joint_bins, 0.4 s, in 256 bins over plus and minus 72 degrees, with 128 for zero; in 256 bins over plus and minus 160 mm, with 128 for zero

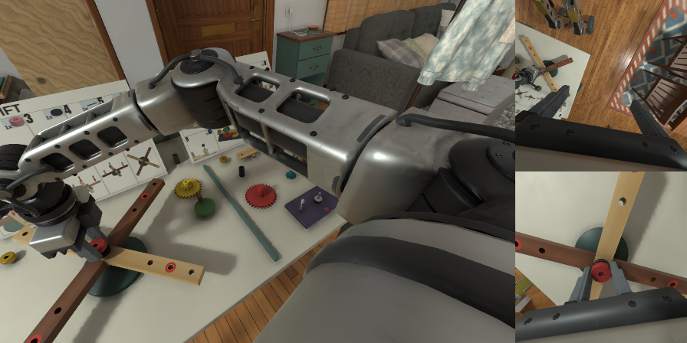R joints 91 3 -108 70 -82 73 3, 480 25 91, 0 0 -100, 89 -46 0, 33. L joints -4 144 18 68 140 -115 0, 340 406 546, 0 0 -100, 0 100 0, 110. Torso joints 425. Base. Head -45 44. Camera 99 -58 503, 51 -51 -69, -71 -71 0

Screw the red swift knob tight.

133 127 123 129 134 124 210 53 128 129 128 126 128 127 127 255 125 128 128 128 128 128
